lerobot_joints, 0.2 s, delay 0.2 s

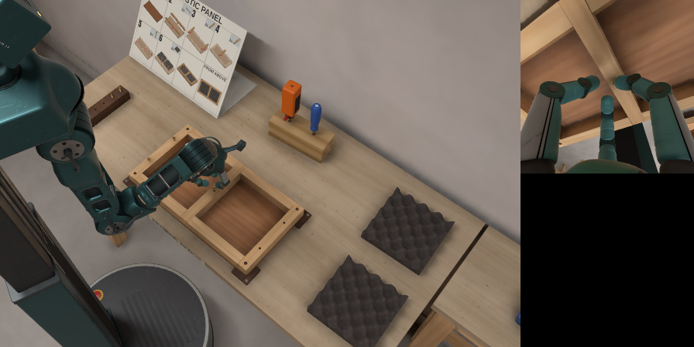R joints 9 -3 130 36 -100 134, 376 23 85, 4 2 -100, -61 -79 -4, 23, tips 0 -20 152, 17 10 153, -17 10 153. Torso joints 750. Base. Camera 101 -745 1351, 26 48 -84, 87 -48 0
{"j1.pos": 8.7, "j2.pos": -3.0, "j3.pos": 130.5, "j4.pos": 36.2, "j5.pos": -100.3, "j6.pos": 134.4, "grip.pos": 16, "thumb_x.pos": 0.0, "thumb_y.pos": -20.2, "thumb_z.pos": 152.3, "index_x.pos": 17.4, "index_y.pos": 10.0, "index_z.pos": 152.6, "middle_x.pos": -17.2, "middle_y.pos": 9.9, "middle_z.pos": 152.5, "t1.pos": 750.3, "forward.pos": 0.0, "left.pos": 0.0, "turn_left.pos": 0.0}

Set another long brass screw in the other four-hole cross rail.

{"j1.pos": -4.8, "j2.pos": -10.4, "j3.pos": 135.0, "j4.pos": 40.8, "j5.pos": -83.9, "j6.pos": 125.6, "grip.pos": 16, "thumb_x.pos": 0.0, "thumb_y.pos": -20.3, "thumb_z.pos": 152.3, "index_x.pos": 17.3, "index_y.pos": 10.2, "index_z.pos": 152.6, "middle_x.pos": -17.6, "middle_y.pos": 9.5, "middle_z.pos": 152.5, "t1.pos": 750.2, "forward.pos": 0.0, "left.pos": 0.0, "turn_left.pos": 0.0}
